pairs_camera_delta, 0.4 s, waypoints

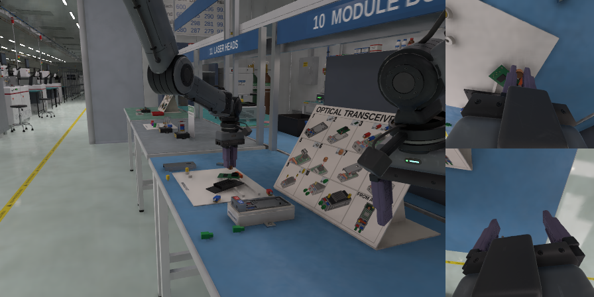R 275 105 444, 23 92 33, 62 12 -77, 94. L 26 56 1185, 0 98 21, 87 -10 48, 16. Base. Camera 341, 0 -98 -21

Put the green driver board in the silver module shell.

R: position x=+0 y=+0 z=+0 | L: position x=+12 y=+0 z=-36 rotation rx=-0.1 ry=+0.0 rz=+0.1 grip=-16 | base forward=+0 left=+0 turn_left=+0.0
